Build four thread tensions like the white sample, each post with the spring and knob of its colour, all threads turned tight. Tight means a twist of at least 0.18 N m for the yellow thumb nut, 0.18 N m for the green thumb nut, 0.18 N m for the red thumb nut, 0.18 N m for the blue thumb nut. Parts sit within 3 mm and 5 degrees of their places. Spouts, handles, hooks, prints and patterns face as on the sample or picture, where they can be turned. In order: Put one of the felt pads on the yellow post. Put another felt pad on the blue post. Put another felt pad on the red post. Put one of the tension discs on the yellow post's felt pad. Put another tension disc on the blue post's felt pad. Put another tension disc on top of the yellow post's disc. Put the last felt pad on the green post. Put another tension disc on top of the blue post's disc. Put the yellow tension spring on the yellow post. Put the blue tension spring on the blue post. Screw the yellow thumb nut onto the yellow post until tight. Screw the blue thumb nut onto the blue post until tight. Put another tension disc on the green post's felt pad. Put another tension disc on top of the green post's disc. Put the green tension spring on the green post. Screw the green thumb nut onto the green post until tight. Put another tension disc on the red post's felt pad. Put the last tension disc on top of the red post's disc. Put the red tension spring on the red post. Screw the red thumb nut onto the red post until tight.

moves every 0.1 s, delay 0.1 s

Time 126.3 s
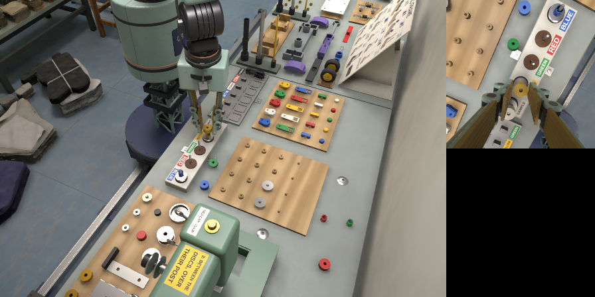C550 R488684426500600500400500504033e472489465

R500500500499461500500
R500500500500460500500
R500500500500460500500
R500500500500460500500
R500500500500460500500
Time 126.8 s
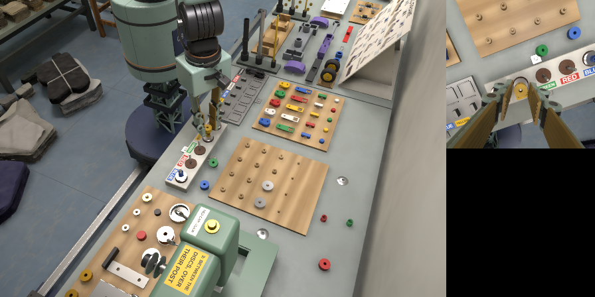C550 R488684426501600500425500434033e472489465

R500500500500460501500
R500500500500460501500
R500500500500460500500
R500500500500461500500
R500500500500461500500
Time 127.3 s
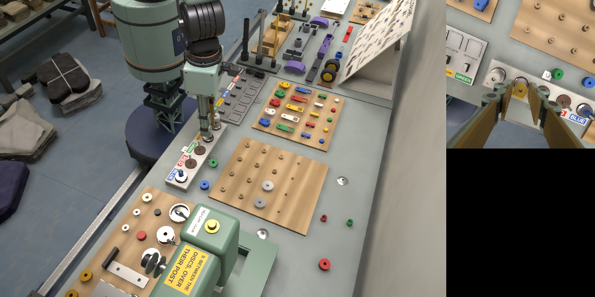C550 R488684426500600500491500400033e473489465

R500500500500460500500
R499500500500460500500
R500500500500461500500
R500500500500460500500
R500500500500460500500
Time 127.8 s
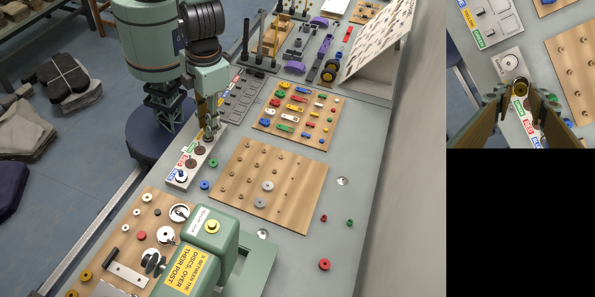C550 R488684426500600500562500421033e473489465

R500500500500461500500
R500500500500460500500
R500500500500460500500
R500500500500460500500
R500500500500467500500
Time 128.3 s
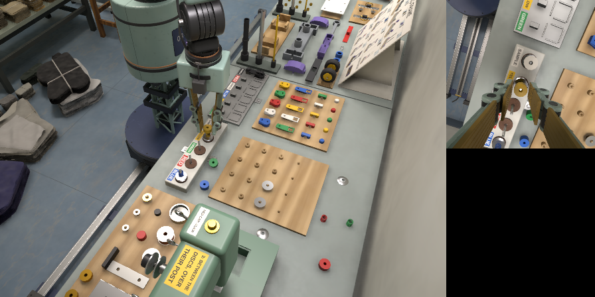C550 R488684426500600500599500486033e473489465

R500500500500482500500
hold
hold
R500500500500518500488
R500500500500534500500
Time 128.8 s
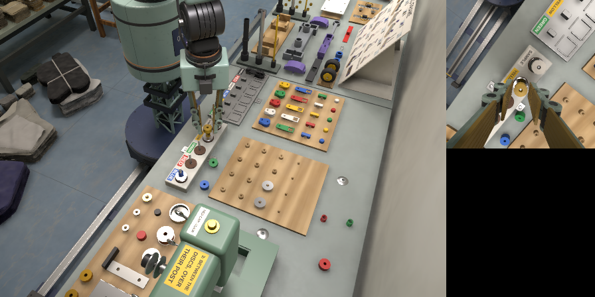C550 R488684426500600500600500500033e473489465

R500500500500540500500
R500500500500540500500
R500500500500540500500
R500500500500540500500
R500500500500540500494
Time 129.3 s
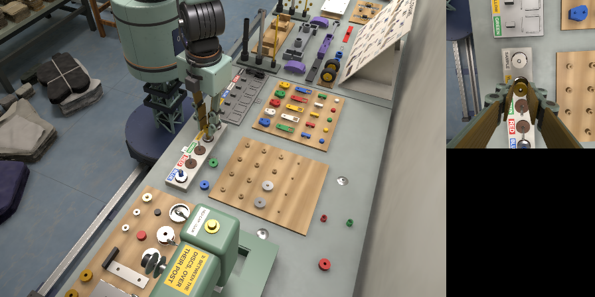C550 R488684426500600500572500431026e473489465

R500500500500540500500
R500500500500540500500
R500500500500540500500
R500500500500540500500
R500500500500540500500
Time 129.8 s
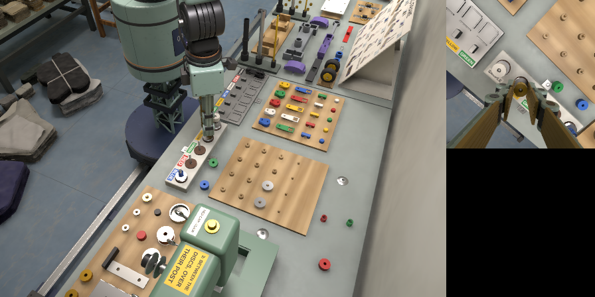C550 R488684426500600500512500401026e473489465

R500501500500540500500
R500501500500539500500
R500501500500539500500
R500501500500540500500
R500501500500540500500
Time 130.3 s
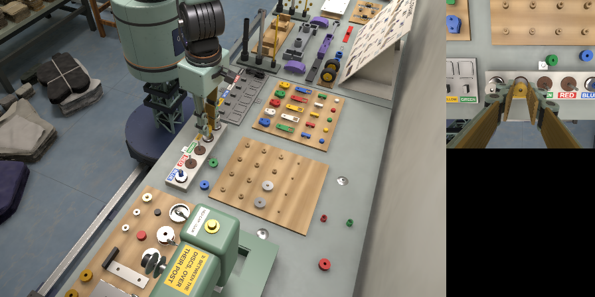C550 R488684426500600500441500419026e473489465

R500501500500540500500
R500501500500540500500
R500501500500540500500
R500501500500540500500
R500501500500540500500
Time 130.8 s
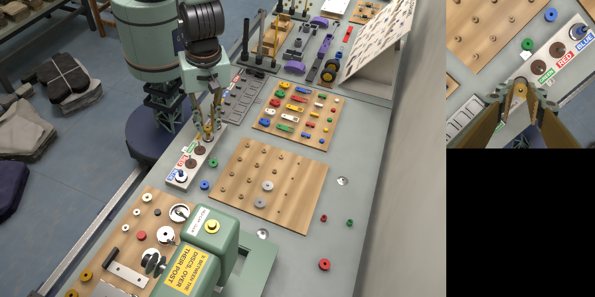C550 R488684426500600500401500483026e473489465

R500501500500539500500
R500501500500539500500
R500501500500540500500
R500501500500540500500
R500501500500540500500
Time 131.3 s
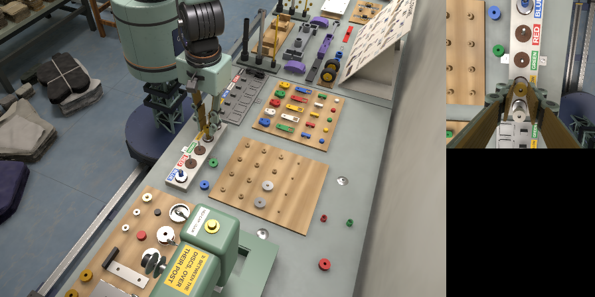C550 R488684426500600500417500555026e473489465

R500501500500540500500
R500501500500540500500
R500501500500540500500
R500501500500539500500
R500501500500539500500
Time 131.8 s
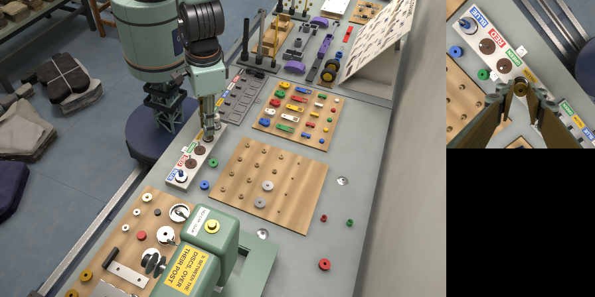C550 R488684426500600500485500599026e473489465

R500501500500540500500
R500501500500540500500
R500501500500540500500
R500501500500540500500
R500501500500540500500
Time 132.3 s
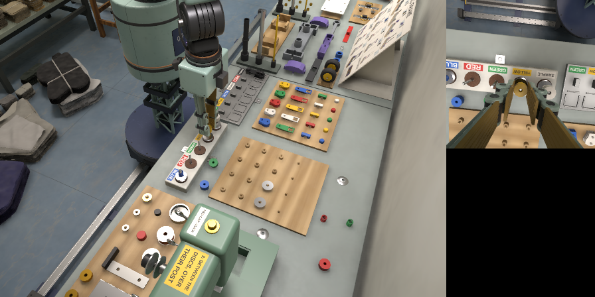C550 R488684426500600500557500582026e473489465

R500501500500533500500
R500501500500518500500
hold
hold
R500501500500482500510
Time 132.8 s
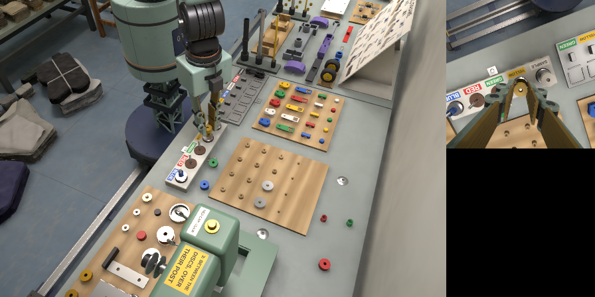C550 R488684426500600500580500560026e473489465

R500501500500466500506
R500501500500460500500
R500500500500459500500
R500500500500459500500
R500500500500460500500
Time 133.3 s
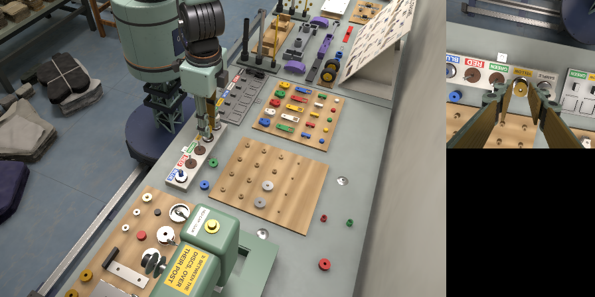C550 R488684426500600500521500598032e473489465

R500500500500460500500
R500500500500460500500
R500500500500460500500
R500500500500460500500
R500500500500461500500
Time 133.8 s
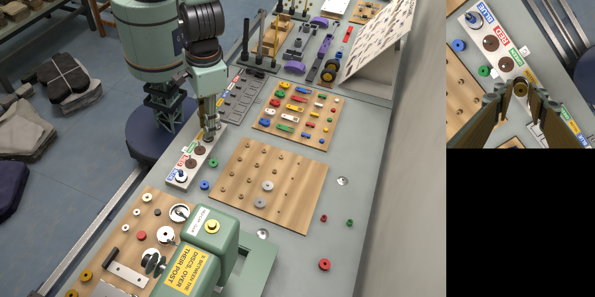C550 R488684426500600500454500589032e473489465

R500500500500461500500
R500500500500460500500
R500500500500460500500
R500500500500460500500
R500500500500460500500
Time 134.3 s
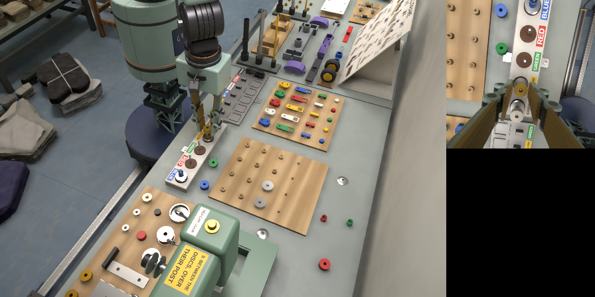C550 R488684426500600500406500534032e473489465

R500500500500460500500
R500500500500460500500
R500500500500460500500
R500500500500461500500
R500500500500461500500
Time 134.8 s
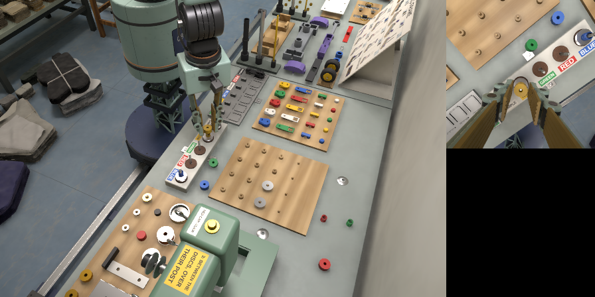C550 R488684426500600500409500459032e473489465

R500500500499460500500
R500500500499460500500
R500500500500460500500
R500500500500460500500
R500500500500460500500
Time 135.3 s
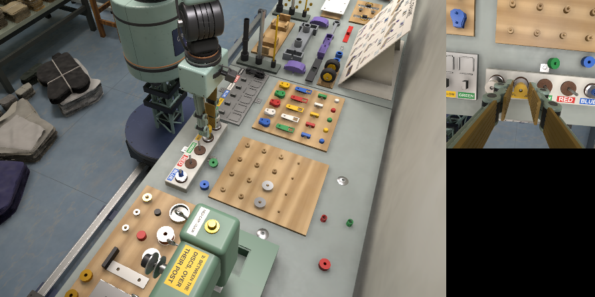C550 R488684426500600500462500408032e473489465

R500500500500460500500
R500500500500460501500
R500500500500461500500
R500500500500461500500
R499500500500460500500
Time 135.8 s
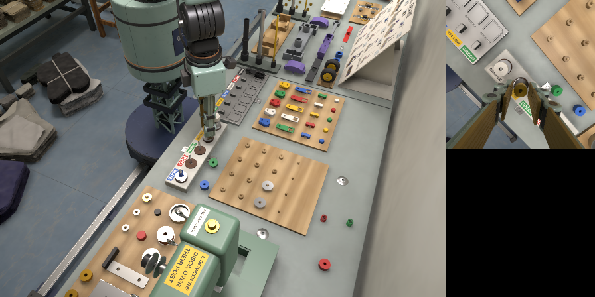C550 R488684426500600500542500409032e473489465

R500500500500460500500
R500500500500460500500
R500500500500461500500
R500500500500461500500
R500500500500460500500
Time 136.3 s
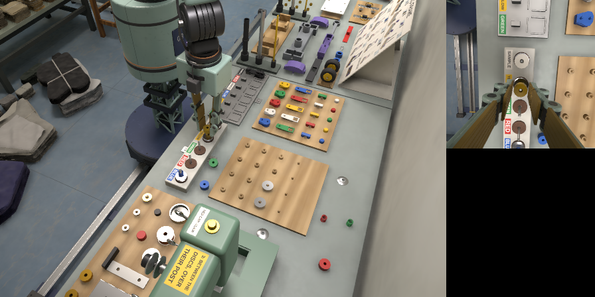C550 R488684426500600500593500464032e473489465

R500500500500460500500
R500500500500467500500
R500500500500482500500
hold
hold
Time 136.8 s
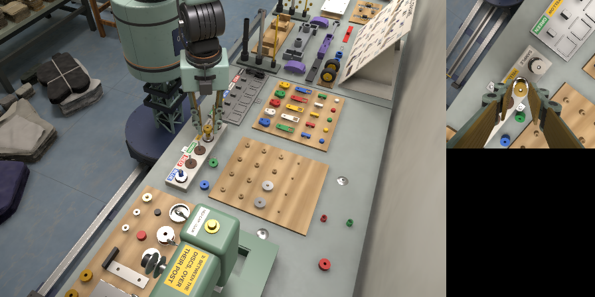C550 R488684426500600500600500510032e473489465

R500500500500517500488
R500500500500534500500
R500500500500540500500
R500500500500540500500
R500500500500540500500
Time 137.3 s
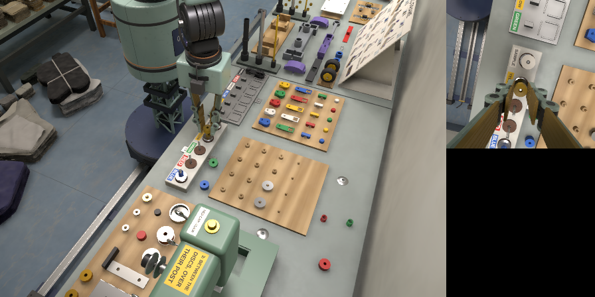C550 R488684426500600500593500463026e473489465

R500500500500540500500
R500500500500540500500
R500500500500540500500
R500500500500540500500
R500500500500540500500
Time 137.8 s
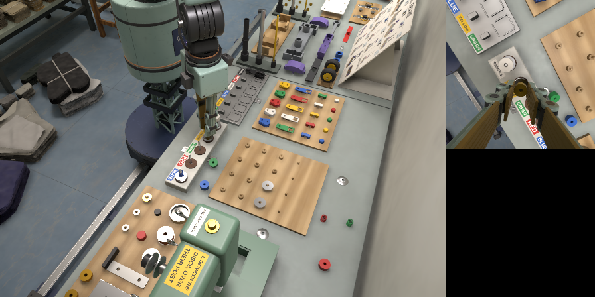C550 R488684426500600500541500409025e473489465

R500500500500540500500
R500500500500540500500
R500500500500539500500
R500500500500539500500
R500500500500540500500
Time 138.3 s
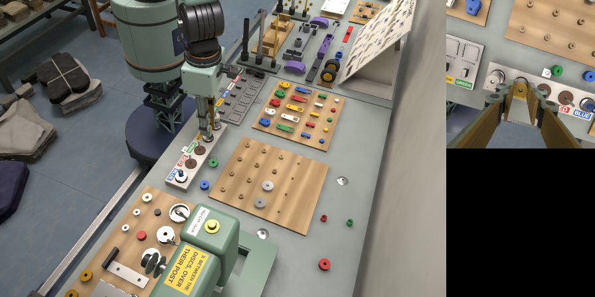C550 R488684426500600500468500405025e473489465

R500500500500540500500
R500500500500540500500
R500500500500540500500
R500500500500540500500
R500500500500539500500
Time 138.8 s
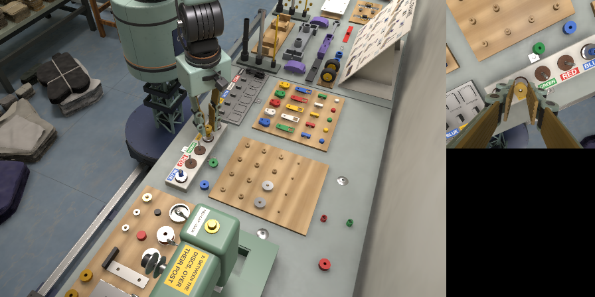C550 R488684426500600500411501454025e473489465

R500500500500539500500
R500500500500540500500
R500500500500540501500
R500500500500540500500
R500500500500540500500
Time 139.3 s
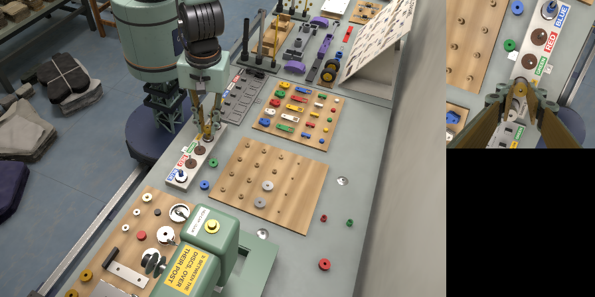C550 R488684426500600500406500535025e473489465

R500500500500540500500
R500500500500540500500
R500500500500540500500
R500500500500540500500
R500500500500540499500
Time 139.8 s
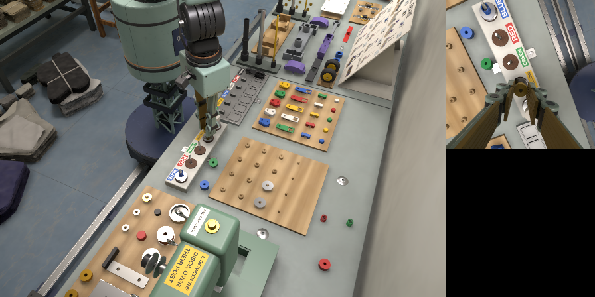C550 R488684426500600500449500586025e473489465

R500500500500540499500
R500500500500540500500
R500500500500539501500
R500500500500539500500
R500500500500540499500
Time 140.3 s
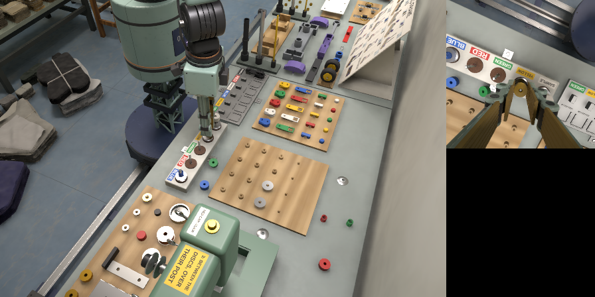C550 R488684426499600500522500598025e473489465

R500500500500541499500
R500500500500540500500
R500500500500533501500
R500500500500518500500
hold
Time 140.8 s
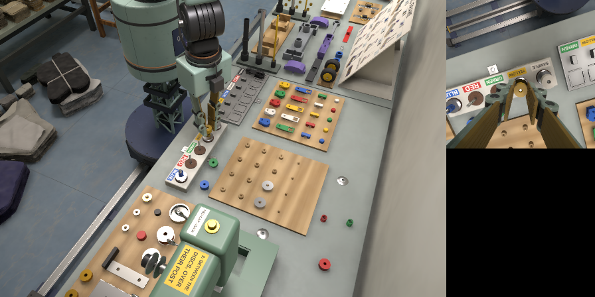C550 R488684426500600500579500562025e473489465

hold
R500500500500483500510
R500500500500466501508
R500500500500459501500
R501501500500459500500
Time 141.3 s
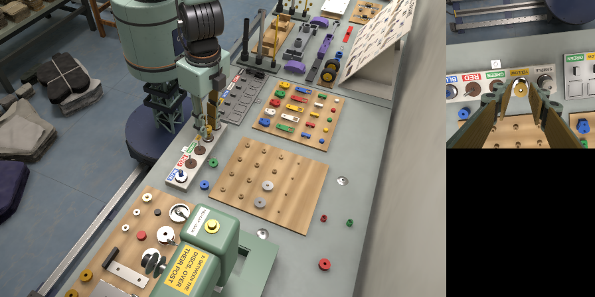C550 R488684426500600500556500583033e473489465

R500501500500459500500
R500500500500459500500
R500499500500459500500
R499500500500460500500
R500500500500460500500
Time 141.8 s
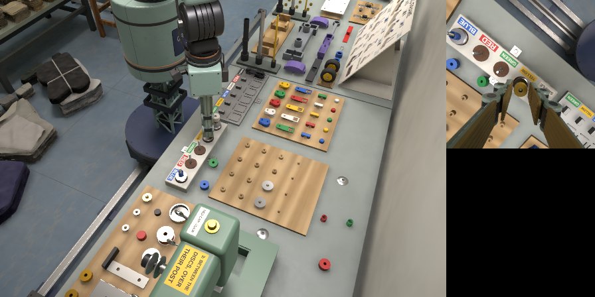C550 R488684426500600500474500597033e473489465

R500500500500459500500
R500500500500459501500
R500500500500459501500
R500500500500459500500
R500500500500459500500
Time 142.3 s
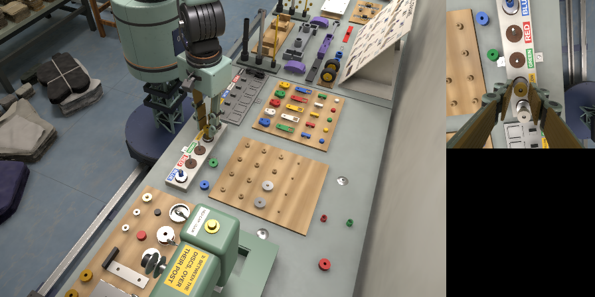C550 R488684426500600500418500557033e473489465

R500500500500460500500
R500500500500460500500
R499500500500459500500
R500500500500459500500
R501500500500459500500
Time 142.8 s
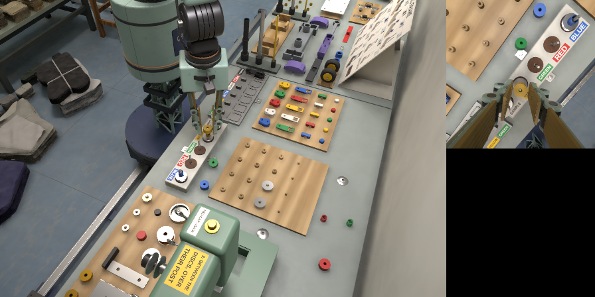C550 R488684426500600500401500483033e473489465

R500500500500459500500
R500500500500460500500
R500500500500460500500
R500500500500459500500
R500500500500459500500
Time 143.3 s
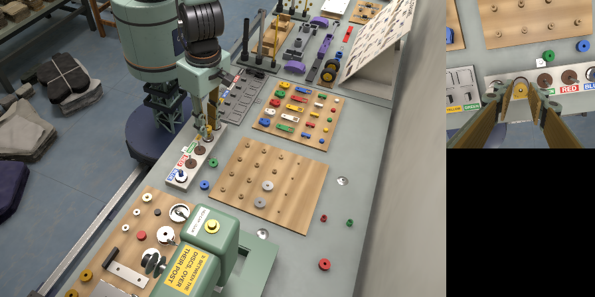C550 R488684426500600500441500419033e473489465

R500500500500460500500
R500500500500460500500
R500500500500459500500
R500500500500459500500
R500500500499459500500
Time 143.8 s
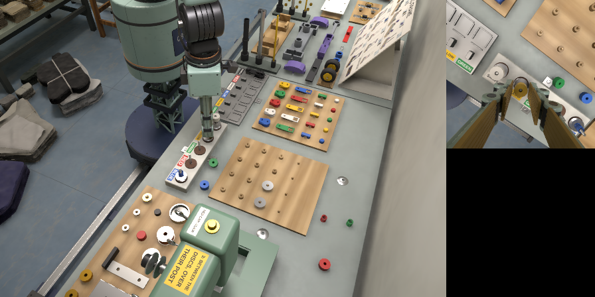C550 R488684426500600500515500401033e473489465

R500500500499459500500
R500500500500460500500
R500500500500460500500
R500500500500470500500
R500500500500486500500
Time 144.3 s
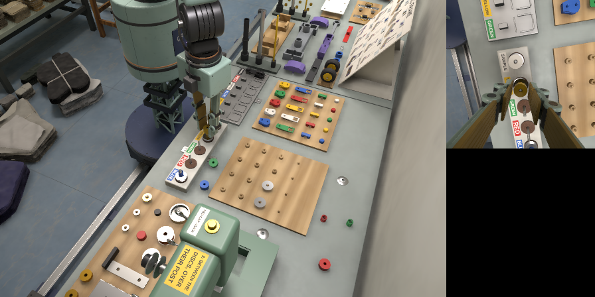C550 R488684426500600500579500438033e473489465

hold
hold
R500500500500504500486
R500500500500518500500
R500500500500533500500
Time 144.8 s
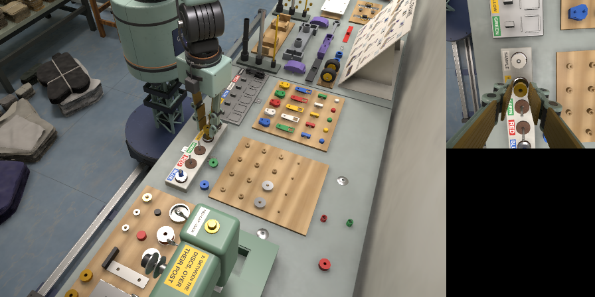C550 R488684426500600500579500439033e473489465

R500500500500540500500
R500500500500541500500
R500500500500541500500
R500500500500541500493
R500500500500541500504
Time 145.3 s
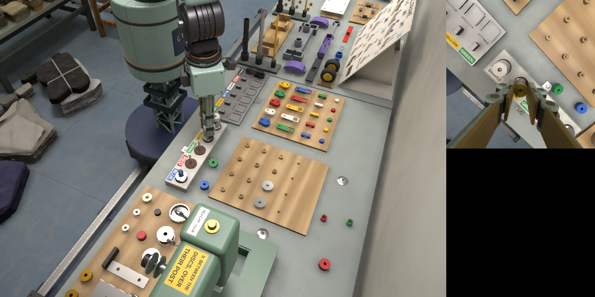C550 R488684426500600500509500400025e473489465

R500500500500541500500
R500500500500541500500
R500500500500540500500
R500500500500540500500
R500500500500541500500
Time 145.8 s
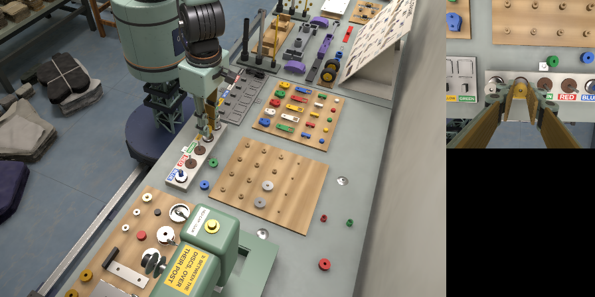C550 R488684426500600500437500422025e473489465

R500499500500541500500
R500499500500541500500
R500499500500541500500
R500499500500540500500
R500499500500540500500
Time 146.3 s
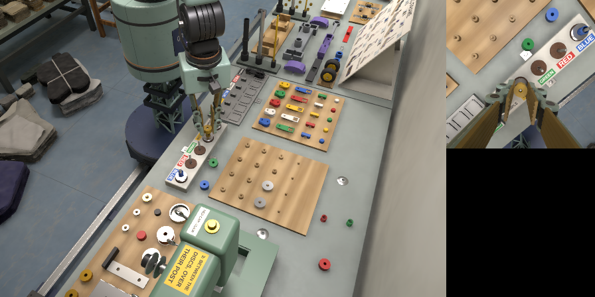C550 R488684426500600500401500489025e473489465

R500499500500541500500
R500499500500541500500
R500499500500540500500
R500499500500540500500
R500499500500541500500
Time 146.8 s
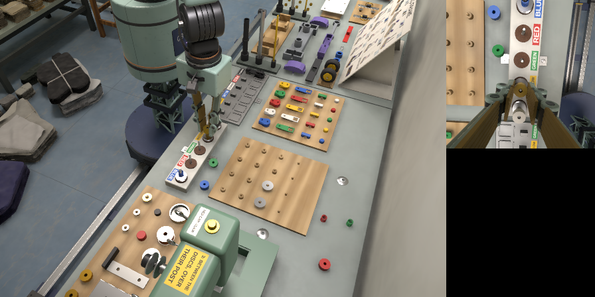C550 R488684426500600500421500561025e473489465

R500499500500541500500
R500499500500541500500
R500499500500541500500
R500499500500541500500
R500499500500540500500
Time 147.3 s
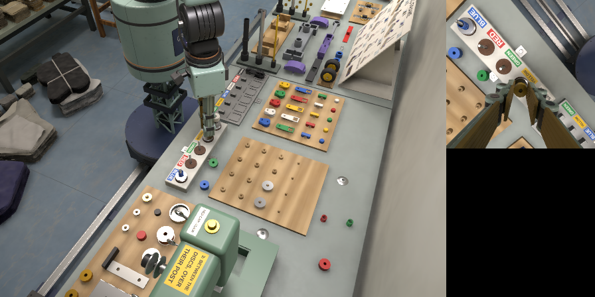C550 R488684426500600500480500598025e473489465

R500499500500541500500
R500499500500541500500
R500500500500541500500
R500500500500488500500
R500500500500470500490
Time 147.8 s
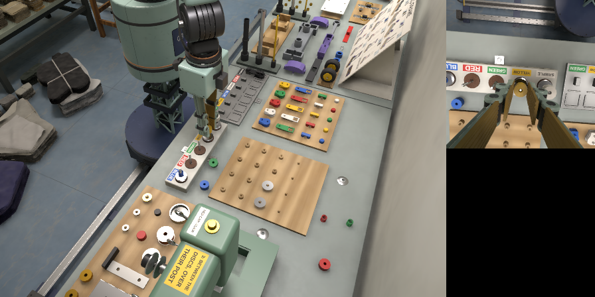C550 R488684426500600500547500588026e473489465

hold
hold
R500500500500501500504
R500500500500503500500
R500500500500509500500
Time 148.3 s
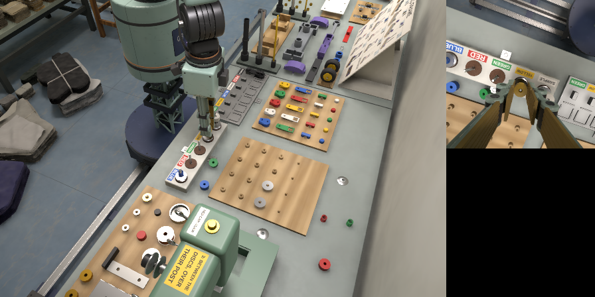C550 R488684426500600500522500598025e473489465

R500500500500513500500
R500500500500509500500
hold
hold
R500500500500501500511
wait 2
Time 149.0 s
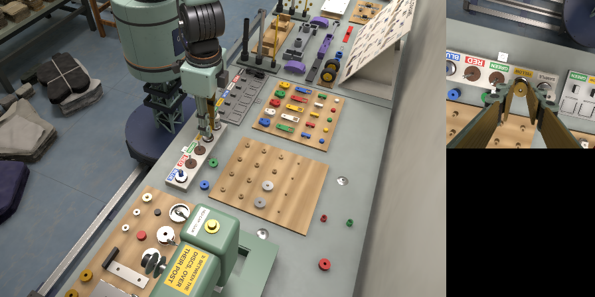C550 R488684426500600500533500594025e473489465

hold
hold
hold
R500496500
R500487500500497500500
R499481496500490500500
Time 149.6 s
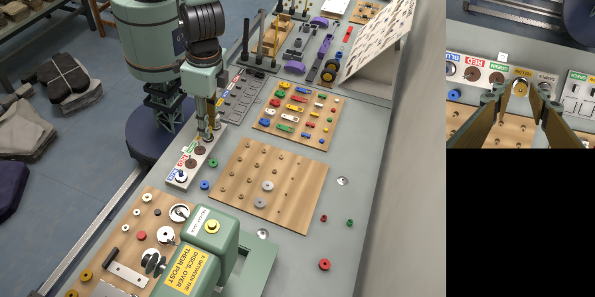C550 R488683426500600500533500594037e472488466

R499483487500478500500
R500490479500469500500
R500496478501465500500
R499499479500464500500
R499501480500464500500
